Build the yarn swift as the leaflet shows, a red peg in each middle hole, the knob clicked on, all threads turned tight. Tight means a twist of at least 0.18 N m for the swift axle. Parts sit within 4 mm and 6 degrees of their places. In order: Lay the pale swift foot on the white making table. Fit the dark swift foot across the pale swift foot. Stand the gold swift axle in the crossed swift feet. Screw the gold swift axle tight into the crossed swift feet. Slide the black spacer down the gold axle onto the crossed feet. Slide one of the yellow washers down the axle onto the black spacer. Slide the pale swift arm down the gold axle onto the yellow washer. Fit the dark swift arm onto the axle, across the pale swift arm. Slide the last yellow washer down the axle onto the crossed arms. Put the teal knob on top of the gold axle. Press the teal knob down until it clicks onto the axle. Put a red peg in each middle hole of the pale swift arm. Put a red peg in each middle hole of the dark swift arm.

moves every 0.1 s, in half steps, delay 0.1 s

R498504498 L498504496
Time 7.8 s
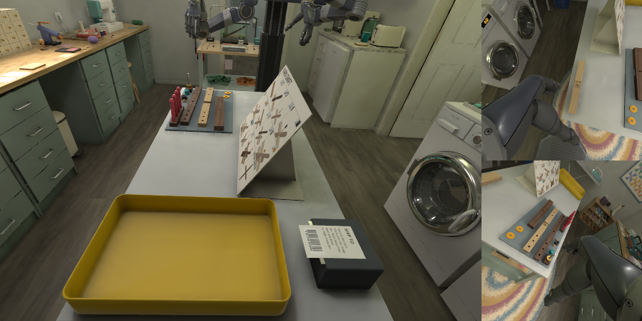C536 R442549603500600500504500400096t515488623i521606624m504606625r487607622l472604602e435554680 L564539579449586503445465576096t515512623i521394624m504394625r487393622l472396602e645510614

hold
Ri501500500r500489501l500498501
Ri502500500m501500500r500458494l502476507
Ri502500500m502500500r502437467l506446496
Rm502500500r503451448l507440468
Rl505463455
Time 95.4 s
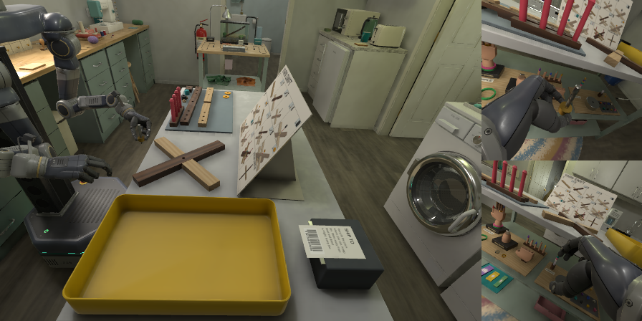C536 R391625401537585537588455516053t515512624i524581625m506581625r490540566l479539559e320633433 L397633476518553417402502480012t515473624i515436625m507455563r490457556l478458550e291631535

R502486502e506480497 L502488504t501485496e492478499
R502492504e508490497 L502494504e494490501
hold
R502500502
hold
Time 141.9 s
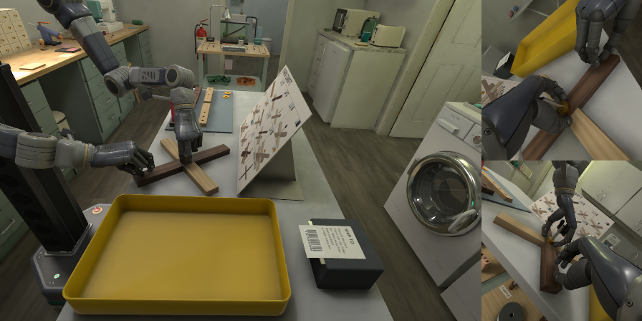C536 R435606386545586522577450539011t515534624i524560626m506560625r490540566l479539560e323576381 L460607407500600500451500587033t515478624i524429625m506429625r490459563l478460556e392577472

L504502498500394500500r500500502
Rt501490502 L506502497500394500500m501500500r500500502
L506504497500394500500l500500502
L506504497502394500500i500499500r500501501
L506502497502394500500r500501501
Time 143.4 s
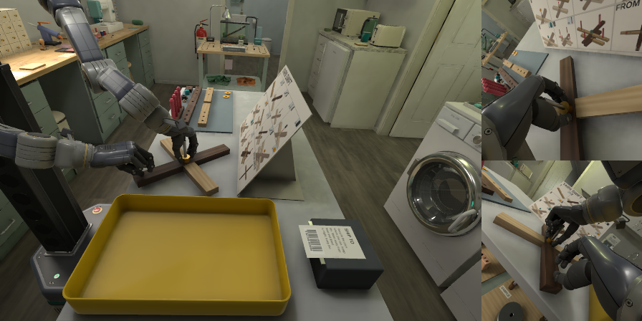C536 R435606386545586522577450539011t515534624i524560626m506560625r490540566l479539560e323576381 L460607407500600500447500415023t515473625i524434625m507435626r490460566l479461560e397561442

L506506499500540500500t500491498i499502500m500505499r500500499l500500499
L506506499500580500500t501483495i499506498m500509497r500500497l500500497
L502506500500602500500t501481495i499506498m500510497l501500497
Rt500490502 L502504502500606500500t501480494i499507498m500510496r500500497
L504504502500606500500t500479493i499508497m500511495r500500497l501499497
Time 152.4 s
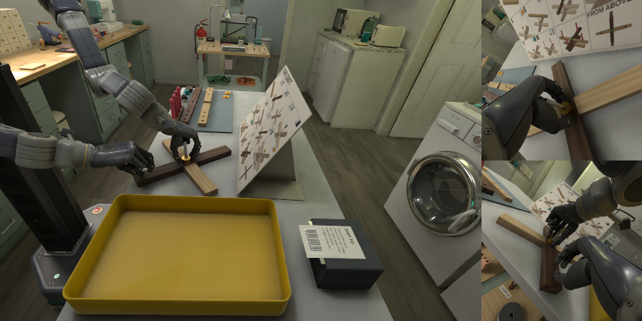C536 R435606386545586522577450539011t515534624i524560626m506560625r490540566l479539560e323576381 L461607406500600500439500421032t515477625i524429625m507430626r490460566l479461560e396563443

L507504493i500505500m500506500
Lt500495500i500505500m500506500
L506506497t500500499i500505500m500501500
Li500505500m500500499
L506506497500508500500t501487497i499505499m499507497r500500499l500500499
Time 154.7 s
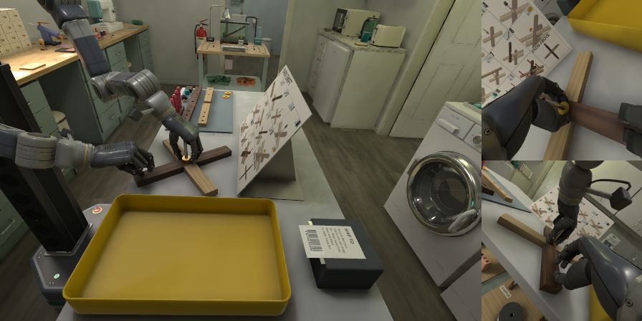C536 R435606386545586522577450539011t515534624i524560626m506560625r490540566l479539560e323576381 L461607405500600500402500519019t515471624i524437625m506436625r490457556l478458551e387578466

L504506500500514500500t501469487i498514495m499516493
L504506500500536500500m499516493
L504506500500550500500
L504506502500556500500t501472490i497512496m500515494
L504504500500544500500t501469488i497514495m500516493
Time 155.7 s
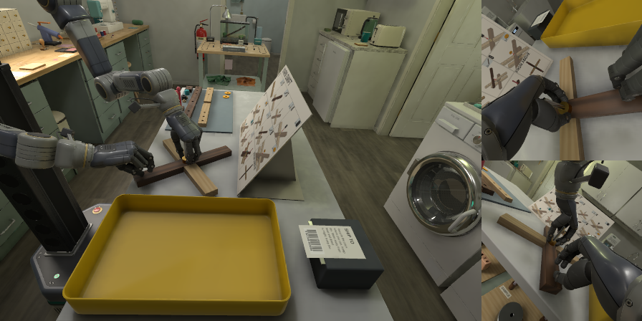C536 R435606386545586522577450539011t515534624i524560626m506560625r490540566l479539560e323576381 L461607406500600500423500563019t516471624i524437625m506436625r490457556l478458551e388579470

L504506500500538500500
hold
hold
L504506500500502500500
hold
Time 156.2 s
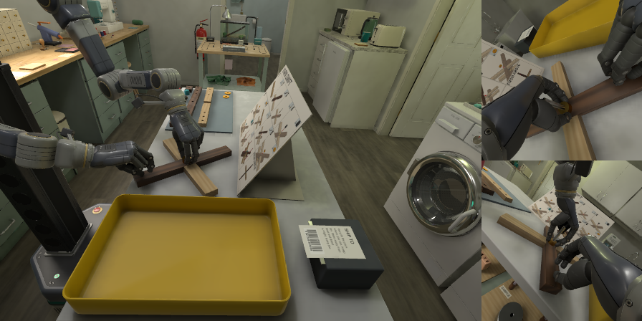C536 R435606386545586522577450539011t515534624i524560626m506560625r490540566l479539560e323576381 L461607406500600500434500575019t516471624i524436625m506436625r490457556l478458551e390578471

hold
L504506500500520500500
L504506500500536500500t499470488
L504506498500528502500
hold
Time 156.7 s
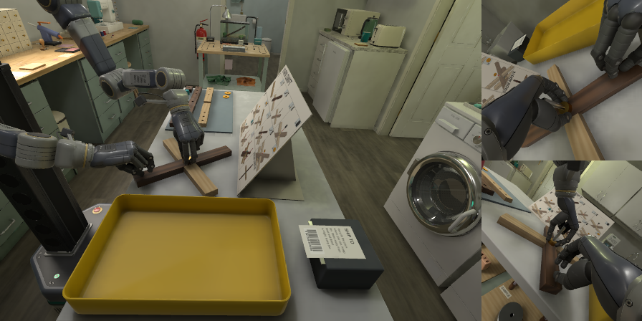C536 R435606386545586522577450539011t515534624i524560626m506560625r490540566l479539560e323576381 L461607406500600500448500585019t517471624i524436625m506437625r490457556l478458551e393577472

hold
L504506498498520500500t497470487
L504506498498536500500
L504506500500528500500
L504506500500512500500
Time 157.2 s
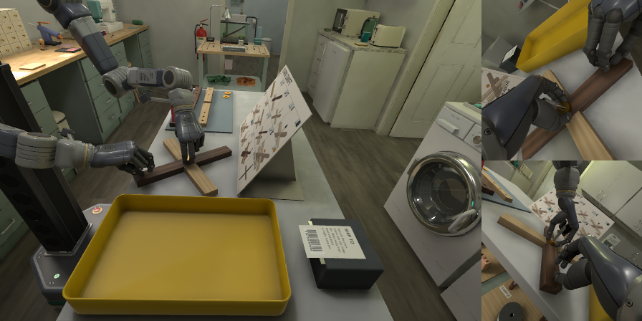C536 R435606386545586522577450539011t515534624i524560626m506560625r490540566l479539560e323576381 L461607406500600500463500593019t518470624i524436625m506437625r490457556l478458551e396575472

Lt495470487i498516494
hold
Rt500490502 L504506498500504502500
L504506498500520502500
L504506498500536500500t494470488i497515495
L504506498500528500500
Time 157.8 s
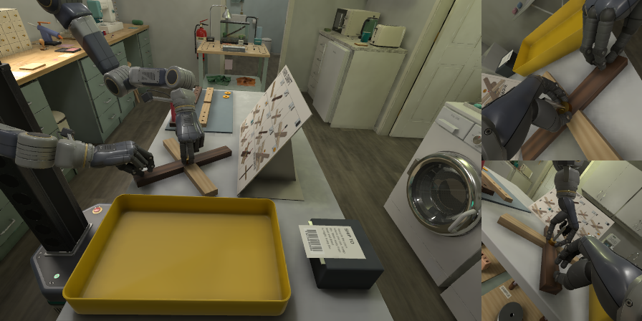C536 R435606386545586522577450539011t515534624i524560626m506560625r490540566l479539560e323576381 L461607406500600500472500596018t518470624i524436625m505437625r490457556l478458551e399573472

hold
L504506498500504502500t493470487
hold
hold
L504506498500522500500t492470487
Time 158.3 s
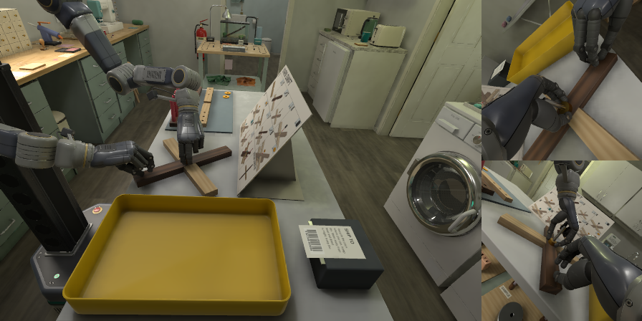C536 R435606386545586522577450539011t515534624i524560626m506560625r490540566l479539560e323576381 L461607406500600500480500598018t518470624i523436625m505437625r490457556l478458551e400572471

L504506498500538500500
L504506498500528500500
Lt491470487i498516494
Rt500491502 L502506498500504502500
hold
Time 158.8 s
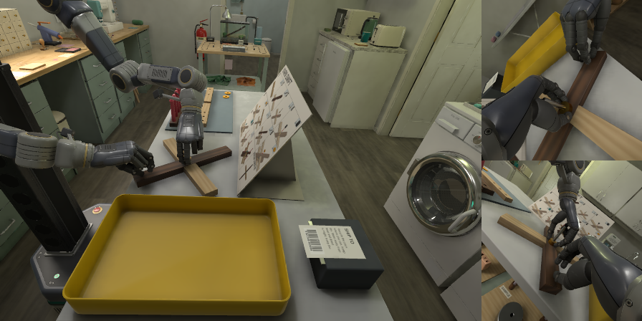C536 R435606386545586522577450539011t515534624i524560626m506560625r490540566l479539560e323576381 L461607406501600499497501600018t518471624i523436625m505438625r490457556l478458551e403570471

Lt490470487
L504506500500504500500
L504506500500518500500
L506506497500530500500
L506506497500522502500
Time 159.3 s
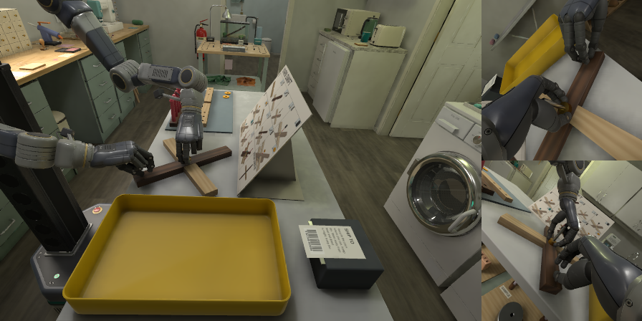C536 R435606386545586522577450539011t515534624i524560626m506560625r490540566l479539560e323576381 L461607406500600499505501600018t517471624i523437625m505437625r490457556l478458551e406567470

L506504499500510500500
Lt489470487i498514495
hold
L506506499500504502500
L506506499502518502500
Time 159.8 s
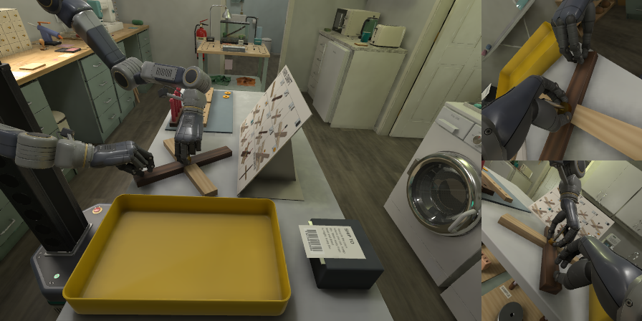C536 R435606386545586522577450539011t515534624i524560626m506560625r490540566l479539560e323576381 L461607406501600499511501599018t517470624i524437625m505437625r490457556l478458551e407567470

Rt500490502 L508506499502530500500
L508506497500524500500
hold
hold
L506506497500518500500
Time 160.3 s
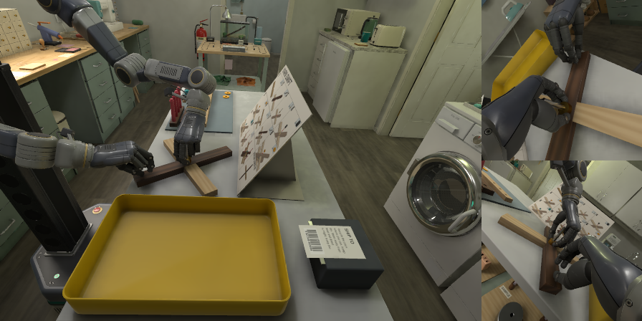C536 R435606386545586522577450539011t515534624i524560626m506560625r490540566l479539560e323576381 L461607406500600500525500597018t513471624i524437625m505437625r490457556l478458551e410563468

L508506497500530500500
L506506497500524502500t498471489
Lt517480493i498513496m500510496
Lt515487496
Rt498489502 Lt513487495i499510497m499512495
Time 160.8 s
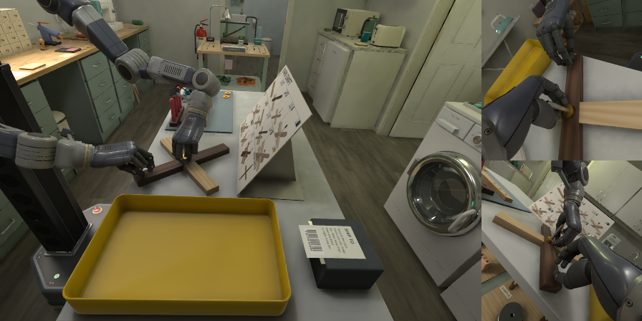C536 R435606386545586522577450538010t516535624i524560626m506560625r490540566l479539560e323576381 L461607405500600500539500592000t505451617i523444623m507443624r490457556l478458551e413559466

Rt498488502 Lt511486494i498511496m498514493
Lm498515493
Rt497488502
Lt509496499i499503499m499508496r500501502l500501501
L512504503t508515504i501490501m499494499r500502506l501501502
Rt497487502 Lt506528506i501481502m499484500l501502507
R502510500 Lt506531506i501481502m499484501l500502505
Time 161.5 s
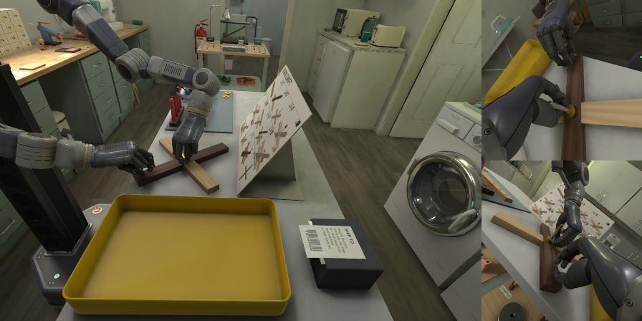C536 R435606387545586522577450539010t516535624i524560626m506560625r490540566l479539560e323576381 L461607405500600499539501592000t512455619i523441624m507440624r490459560l478459553e414558466

R502500500 Lt504529504i500489501r500500502
R502486498t496487501 L508504501i500497500r500500502l500500502
R504470483502502504500 L508490499t501504500r500500502
R506460465504502504500t499501500 L508476499t499496500r500500502l501500502
R507456443509504505500t502509499 L508456499t499494500r500500502
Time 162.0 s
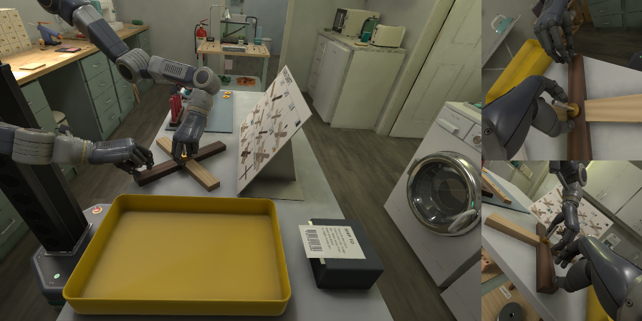C536 R435601384544587523578451537023t513522626i524560626m506560625r490540566l479539560e325577382 L461605405500600500539500592045t516486624i523426625m506426625r490459564l478461558e414559466

R509458424513508507500t502510499 L508442499
R510458414513510509500t502507499 L508434499r500500501
R510458412513510509500 L506436499
R510458410513508509500 L506450499
R510460412513508509500 L506468499
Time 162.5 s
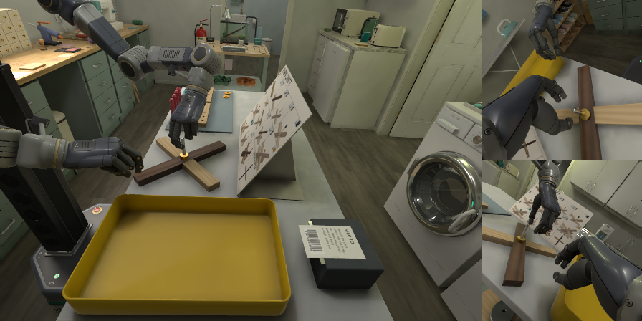C536 R436588363541586529584452526012t515533625i524560626m506560625r490540566l479539560e346585382 L461588405500600500539500592040t515481624i523426625m506426625r490459566l479461559e416556466

R511464420511508509500 L506486499
R508468431509508507500 L506498499
R506476447507506505500
R506484465504504504500 L506504499
R504494483
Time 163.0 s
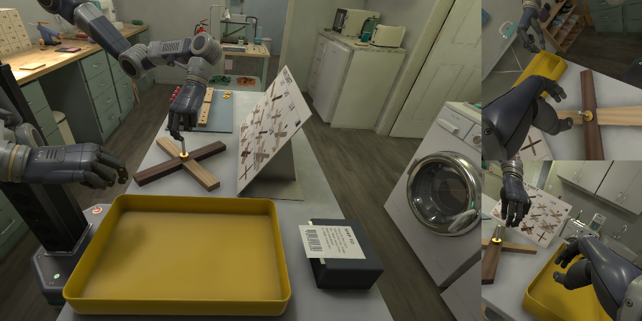C536 R438579344538586535588455516012t515533624i524560626m506560625r490540566l479539560e371586378 L461584405500600500539500592040t515481624i523426625m506426625r490459566l479461559e417555466

hold
hold
hold
R504502502 L506488503
L503474512500496500500
L500470532496486502500
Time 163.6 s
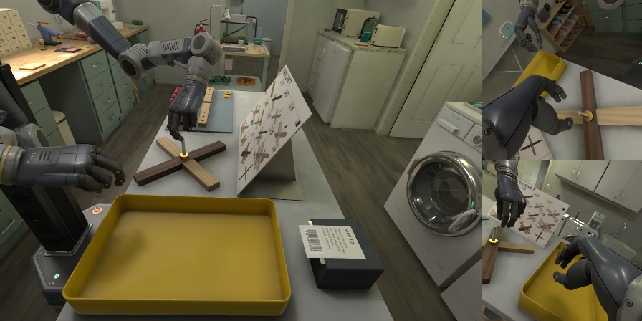C536 R438578343538586535588455515012t515533624i524560626m506560625r490540566l479539560e372585377 L461582406500600500539500592040t515481624i523426625m506426625r490459566l479461559e417555467

L494478553495476507500
L490486570495468507500
L489492576495466507500
L489498578493466509500
L489502578493466509500
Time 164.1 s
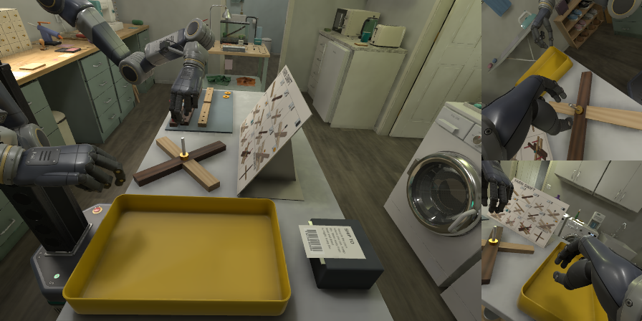C536 R438578343538586535588455515012t515533624i524560626m506560625r490540566l479539560e372585377 L457577422496600494514506599040t515481624i523426625m506426625r490459566l479461559e408566477

L489504576495464509500
L489504576495464509500
L489504576493466507500
L487504578493466507500
L487504578495466509500
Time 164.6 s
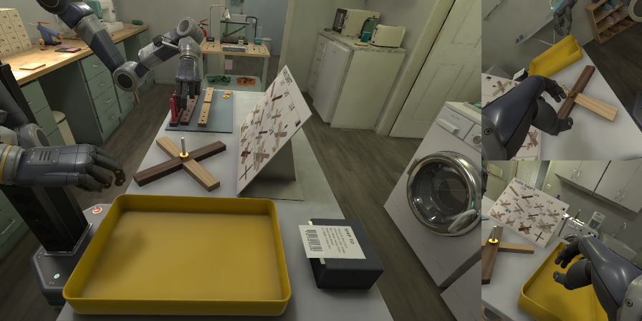C536 R438578343538586535588455515012t515533624i524560626m506560625r490540566l479539560e372585377 L453577442493599485480513597040t515481624i523426625m506426625r490459566l479461559e396576484

L489504576495466509500
L489504576495466507500
L487504578495466507500
L487504578493466507500
L487504576493466509500
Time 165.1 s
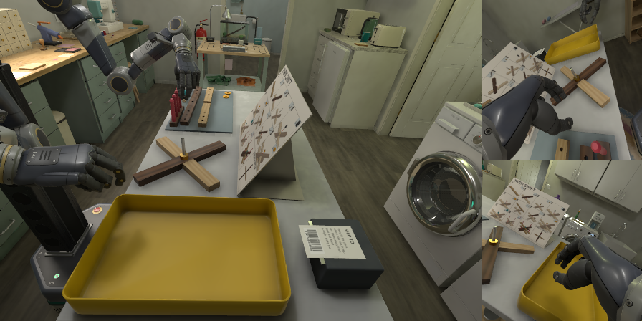C536 R438578343538586535588455515012t515533624i524560626m506560625r490540566l479539560e372585377 L448577463493597477448516584040t515481624i523426625m506426625r490459566l479461559e386580488

L487504576495466509500
L487504578495464507500
L487504578493464507500
L487504576493466507500
L487504576495466507500
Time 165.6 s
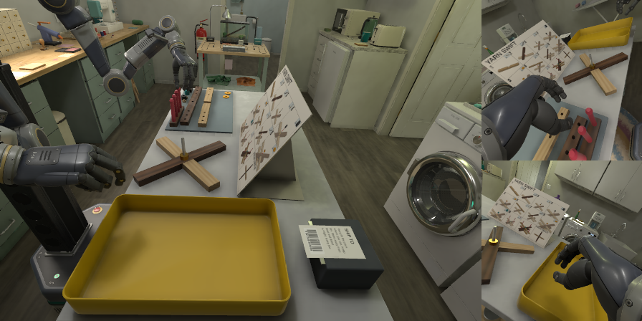C536 R438578343538586535588455515012t515533624i524560626m506560625r490540566l479539560e372585377 L444577484495595469423516561040t515481624i523426625m506426625r490459566l479461559e381582490

L487504576495466509500
L485504576493466509500
L485502578493466507500
L485502578495464507500
L487504576495464507500
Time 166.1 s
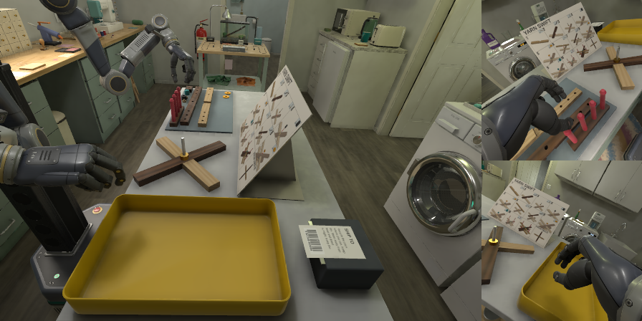C536 R438578343538586535588455515012t515533624i524560626m506560625r490540566l479539560e372585377 L439577504500592462406514532040t515481624i523426625m506426625r490459566l479461559e379582492

L487504576495466507500
L487502576493466507500
L485502576493464509500
L485506576495464509500
L485510576495466507500
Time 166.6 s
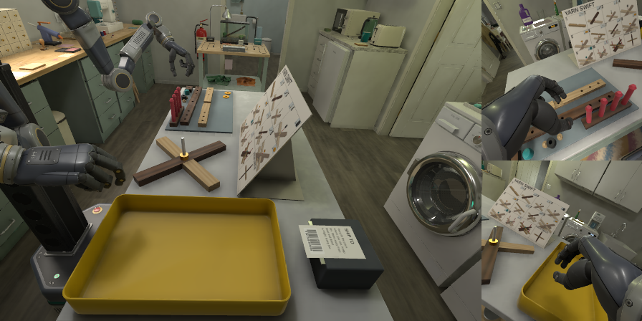C536 R438578343538586535588455515012t515533624i524560626m506560625r490540566l479539560e372585377 L435577525507590458400507498040t515481624i523426625m506426625r490459566l479461559e380581497

L485516576493466507500
L485534574493466507500
L486554568495468507500
L492572549496476504500
L497580529498486502500
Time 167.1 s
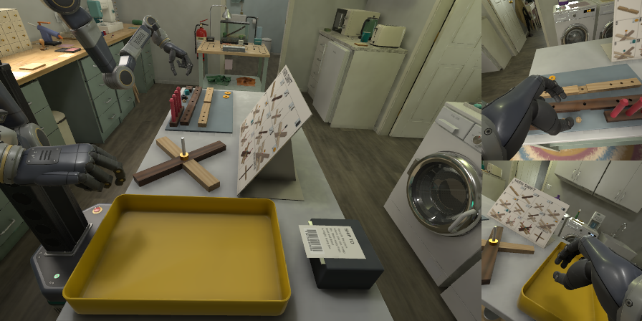C536 R438578343538586535588455515012t515533624i524560626m506560625r490540566l479539560e372585377 L431585544516588456405501468040t515481624i523426625m506426625r490459566l479461559e379581499

L499568510
L500548502
L504526500
L504510500
hold
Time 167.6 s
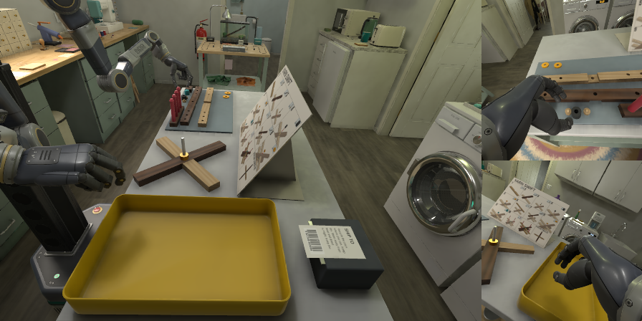C536 R438578343538586535588455515012t515533624i524560626m506560625r490540566l479539560e372585377 L430598546517588456407500464040t515481624i523426625m506426625r490459566l479461559e376583496

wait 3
L502502502
hold
hold
L502502500
hold
L502504500
L504512496
L507522489
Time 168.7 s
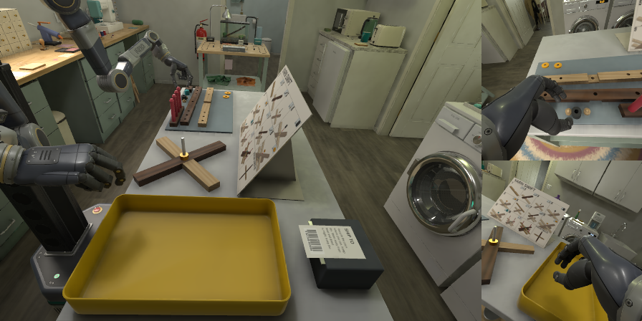C536 R438578343538586535588455515012t515533624i524560626m506560625r490540566l479539560e372585377 L430598546517588456407500464040t515481624i523426625m506426625r490459566l479461559e375583495

L508534483
L508542479500498502500
L508538481
L508532485
L507528489
